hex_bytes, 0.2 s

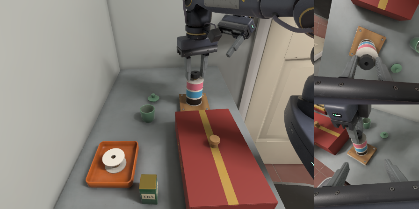R 202 247 654, -62 67 -42, -56 0 83, 78. L 106 288 559, 0 100 -1, -97 0 -24, 40. Base. Camera 415, -4 58 81, 100 6 0

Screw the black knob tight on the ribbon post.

80080080080080080049E8008008007FB7FB2A8A3E800800800
